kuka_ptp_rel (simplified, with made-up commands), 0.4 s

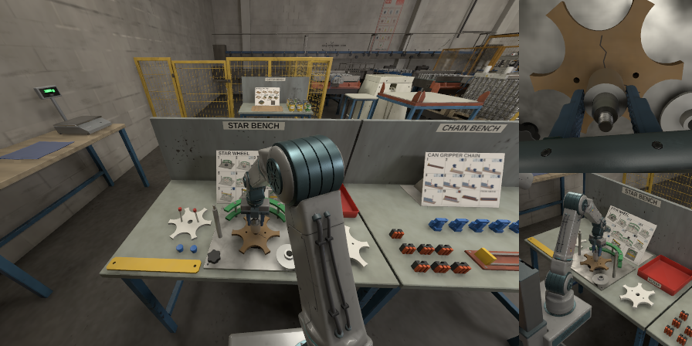R joints -20 24 -5 110 3 46 19, 508 128 102, 0 0 -100, -10 -99 0, 43. Torso joints 519. Base. Camera 12 144 688, 83 -6 -56, -7 -100 0

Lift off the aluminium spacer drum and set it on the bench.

PTP_REL {A1 -0.09, A2 -5.87, A3 -0.29, A4 -5.09, A5 -0.97, A6 10.93, A7 0.63}
GRIP(31.8)
